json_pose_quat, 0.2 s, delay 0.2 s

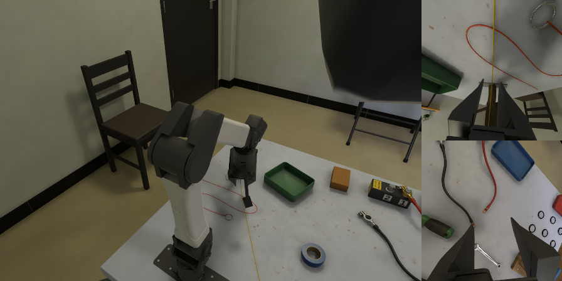R 338 -305 138, 49 5 -87, 70 -63 35, 75. L 365 324 42, 42 21 -88, -44 90 0, 32. Camera -214 51 658, 68 46 -57, 55 -84 -1
{"right": {"position": [0.338, -0.305, 0.138], "rotation": [0.086, 0.870, 0.424, 0.238], "gripper": 0.075}, "left": {"position": [0.365, 0.324, 0.042], "rotation": [0.236, -0.221, 0.945, 0.056], "gripper": 0.032}}

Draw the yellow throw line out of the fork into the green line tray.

{"left": {"position": [0.368, 0.324, 0.033], "rotation": [0.235, -0.221, 0.945, 0.056], "gripper": 0.027}}
